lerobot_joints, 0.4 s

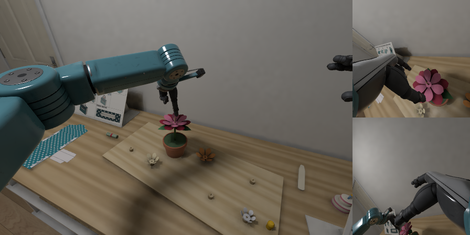R joints 39 43 7 126 75 -49 76, 502 -210 457, 26 97 -3, 94 -24 23, 96, tips 15 -12 123, 21 106 124, 4 106 125. L joints 109 20 -93 71 61 -87 93, 672 159 260, 11 -10 -99, -76 -65 -2, 56, tips 15 1 124, 15 -95 126, 6 -44 74. Torso joints 275. Base. Camera 167 20 550, 82 19 -54, 22 -97 0
{"right_j1.pos": 38.8, "right_j2.pos": 42.7, "right_j3.pos": 6.8, "right_j4.pos": 125.7, "right_j5.pos": 74.6, "right_j6.pos": -49.4, "right_j7.pos": 75.9, "right_grip.pos": 100, "right_thumb_x.pos": 15.0, "right_thumb_y.pos": -11.9, "right_thumb_z.pos": 123.1, "right_index_x.pos": 21.2, "right_index_y.pos": 105.6, "right_index_z.pos": 124.3, "right_middle_x.pos": 4.0, "right_middle_y.pos": 106.2, "right_middle_z.pos": 125.3, "left_j1.pos": 109.4, "left_j2.pos": 20.2, "left_j3.pos": -93.2, "left_j4.pos": 70.5, "left_j5.pos": 60.9, "left_j6.pos": -86.7, "left_j7.pos": 93.2, "left_grip.pos": 58, "left_thumb_x.pos": 15.3, "left_thumb_y.pos": 1.3, "left_thumb_z.pos": 124.4, "left_index_x.pos": 15.0, "left_index_y.pos": -94.8, "left_index_z.pos": 125.6, "left_middle_x.pos": 6.4, "left_middle_y.pos": -43.7, "left_middle_z.pos": 74.4, "t1.pos": 274.9, "forward.pos": 0.0, "left.pos": 0.0, "turn_left.pos": 0.0}

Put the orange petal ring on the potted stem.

{"right_j1.pos": 38.8, "right_j2.pos": 42.7, "right_j3.pos": 6.8, "right_j4.pos": 125.7, "right_j5.pos": 74.6, "right_j6.pos": -49.4, "right_j7.pos": 75.9, "right_grip.pos": 100, "right_thumb_x.pos": 15.0, "right_thumb_y.pos": -11.9, "right_thumb_z.pos": 123.1, "right_index_x.pos": 21.2, "right_index_y.pos": 105.6, "right_index_z.pos": 124.3, "right_middle_x.pos": 4.0, "right_middle_y.pos": 106.1, "right_middle_z.pos": 125.3, "left_j1.pos": 109.6, "left_j2.pos": 20.0, "left_j3.pos": -93.0, "left_j4.pos": 70.7, "left_j5.pos": 60.8, "left_j6.pos": -87.2, "left_j7.pos": 93.9, "left_grip.pos": 58, "left_thumb_x.pos": 15.3, "left_thumb_y.pos": -0.1, "left_thumb_z.pos": 124.4, "left_index_x.pos": 15.1, "left_index_y.pos": -94.5, "left_index_z.pos": 124.9, "left_middle_x.pos": 6.4, "left_middle_y.pos": -43.7, "left_middle_z.pos": 74.5, "t1.pos": 274.8, "forward.pos": 0.0, "left.pos": 0.0, "turn_left.pos": 0.0}
